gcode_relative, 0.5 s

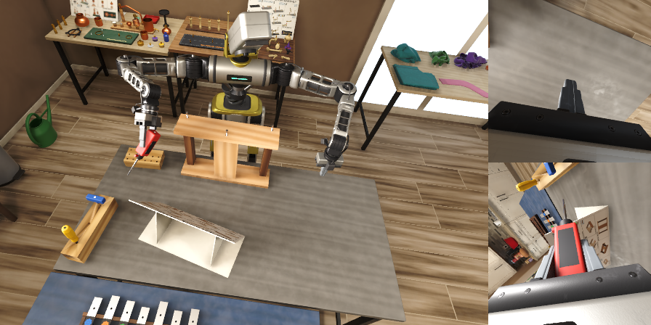R 495 -354 1085, 71 -6 -71, -65 33 -68, 42. L 450 420 911, 0 0 -100, 0 100 0, 0. Base. Camera 1228 -14 1921, -63 5 -78, -2 100 8

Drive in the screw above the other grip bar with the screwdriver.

T1 G91 G1 X-27.8 Y19.9 Z54.3 A20.5 B5.3 C-22.2 S31.8
